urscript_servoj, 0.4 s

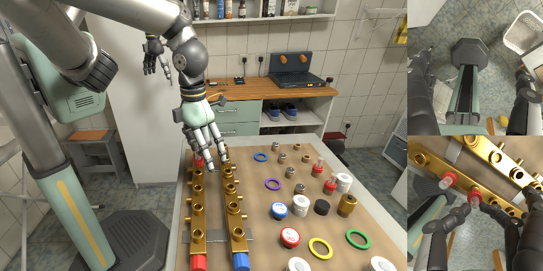R joints 41 145 -54 135 -61 27 -162, 176 -538 162, 1 0 -100, -14 -99 0, 10, tips 0 -15 144, 23 77 145, 0 13 146, -23 85 143. L joints 136 5 -106 106 -65 41 -77, 407 -47 239, 0 0 -100, 0 -100 0, 126, tips 0 76 145, 23 -74 147, 0 -74 147, -23 -74 147. Torso joints 738. Base. Camera -132 -881 482, 60 61 -52, 70 -71 -4
servoj([0.7151, 2.5260, -0.9495, 2.3584, -1.0720, 0.4666, -2.8295]) # right
rq_move(235) # right
set_thumb([0.000, -0.015, 0.144]) # right
set_index([0.023, 0.077, 0.145]) # right
set_middle([0.000, 0.013, 0.146]) # right
set_ring([-0.023, 0.085, 0.143]) # right
servoj([2.3772, 0.0932, -1.8443, 1.8491, -1.1394, 0.7189, -1.3379]) # left
rq_move(0) # left
set_thumb([0.000, 0.076, 0.145]) # left
set_index([0.023, -0.074, 0.147]) # left
set_middle([0.000, -0.074, 0.147]) # left
set_ring([-0.023, -0.074, 0.147]) # left
set_torso([0.738])
set_base([0.000, 0.000, 0.0000])

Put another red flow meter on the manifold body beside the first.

servoj([0.7433, 2.5175, -0.9576, 2.3728, -1.1032, 0.4540, -2.8654]) # right
rq_move(255) # right
set_thumb([0.000, -0.001, 0.139]) # right
set_middle([0.000, -0.008, 0.136]) # right
servoj([2.3778, 0.0938, -1.8439, 1.8504, -1.1397, 0.7184, -1.3373]) # left
set_base([0.000, 0.000, 0.0001])
